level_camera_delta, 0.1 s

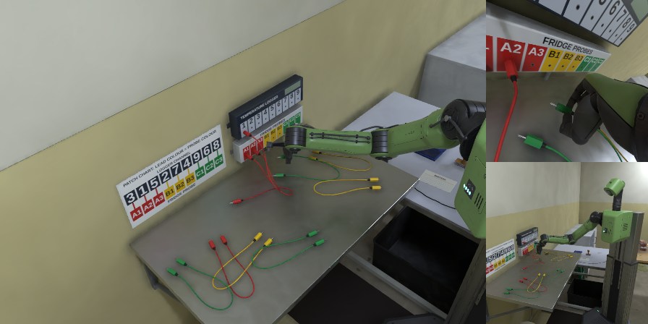R 85 988 1164, -6 100 7, 10 -6 99, 0, tips 17 36 105, 18 57 107, 7 45 63, -10 42 56. Base. Camera 1030, -5 65 76, 100 8 0

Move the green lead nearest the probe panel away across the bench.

R510450527513500504499t504522486i505480486m500500500r500500500 B500500500
